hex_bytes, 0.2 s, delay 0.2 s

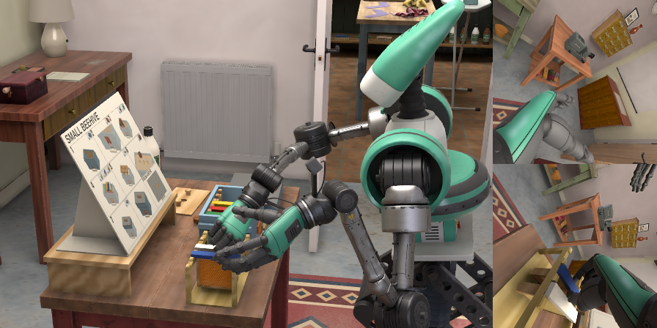R -69 840 1581, -59 80 10, -18 0 -98, 6, tips 14 32 124, 15 62 126, 7 44 73, -10 40 65, -21 39 59. L -30 618 1247, -94 17 31, 23 -39 89, 96, tips 15 12 123, 21 -106 124, 4 -106 125, -13 -107 122, -28 -104 102. Base. Camera 952, 0 36 93, 100 0 0

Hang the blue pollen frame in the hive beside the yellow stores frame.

7068026B67F57F080BFFF7F77CF80C7F58398198008017F08007FF7EF7FE80D7E3800800800800800800000800800800800800800800800800800800800800800800800800800
